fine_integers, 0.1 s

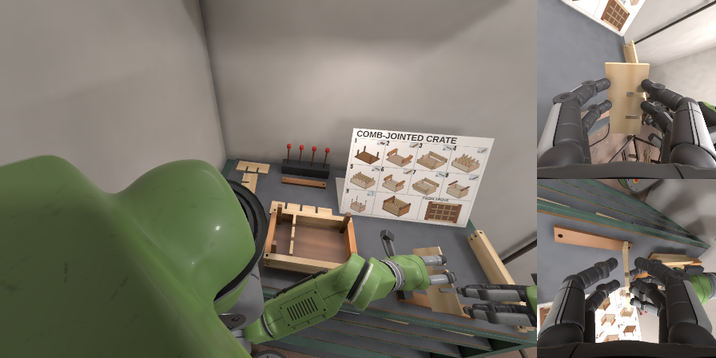R 520 -47 148, -18 54 -82, -88 29 38, 22, tips 18 -19 147, 18 19 147, -18 19 147, -18 -19 146. L 522 41 135, 88 -26 -40, 21 -54 81, 42, tips 18 27 146, 18 -30 146, -18 -30 146, -18 30 146. Base. Head 56 44. Camera 78 68 647, 40 60 -69, 83 -56 0
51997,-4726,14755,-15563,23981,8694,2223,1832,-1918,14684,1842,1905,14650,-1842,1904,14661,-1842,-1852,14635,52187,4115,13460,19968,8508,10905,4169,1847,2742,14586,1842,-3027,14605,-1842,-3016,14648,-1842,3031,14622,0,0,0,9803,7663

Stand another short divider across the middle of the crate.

51995,-4721,14752,-15562,23982,8693,2212,1833,-1927,14601,1842,1908,14616,-1842,1898,14626,-1842,-1887,14645,52239,3274,13215,19826,8178,10864,2700,1847,568,13819,1842,310,13343,-1842,450,13282,-1842,-365,13321,10,-1,0,9803,7663
